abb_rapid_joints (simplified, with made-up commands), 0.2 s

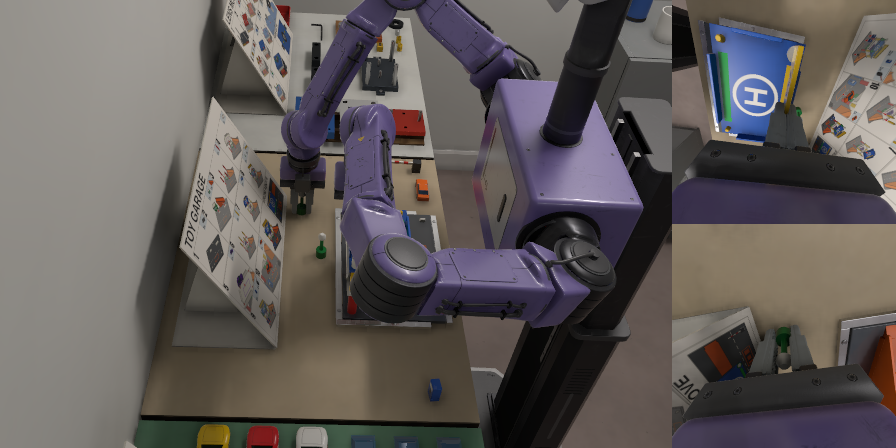R joints 131 19 16 109 -37 -40 -43, 470 -220 19, 1 1 -100, -100 -3 -1, 20. L joints 107 22 86 114 -43 -104 34, 361 -7 183, 1 0 -100, 100 2 1, 4. Torso joints 714. Base. Camera 438 908 1058, -3 -72 -69, -100 -1 6
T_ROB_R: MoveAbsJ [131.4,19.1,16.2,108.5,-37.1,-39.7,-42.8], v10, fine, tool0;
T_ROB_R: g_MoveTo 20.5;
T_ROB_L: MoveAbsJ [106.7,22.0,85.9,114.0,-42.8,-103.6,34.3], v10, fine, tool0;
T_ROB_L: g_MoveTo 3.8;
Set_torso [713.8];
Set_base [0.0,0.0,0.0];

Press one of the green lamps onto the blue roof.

T_ROB_R: MoveAbsJ [131.2,19.4,16.5,107.9,-36.6,-40.4,-43.1], v20, fine, tool0;
T_ROB_R: g_MoveTo 0.4;
T_ROB_L: MoveAbsJ [105.5,22.0,85.3,114.4,-44.7,-102.7,34.1], v30, fine, tool0;
T_ROB_L: g_MoveTo 0.0;
Set_torso [712.7];
Set_base [0.1,0.0,0.0];
